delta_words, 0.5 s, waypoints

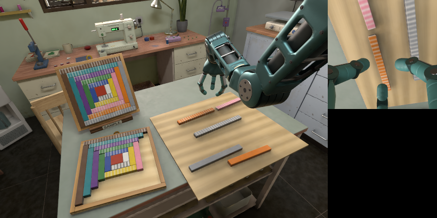R 189 430 690, -1 100 0, -31 -1 -95, 46, tips 0 -31 153, 27 16 152, -27 16 153. Base. Camera 583, -4 60 80, 100 7 0

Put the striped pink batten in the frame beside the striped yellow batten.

R right 100 down 8 away 72 cw 14 close 1t500500500i499500500m500500500 B500500500
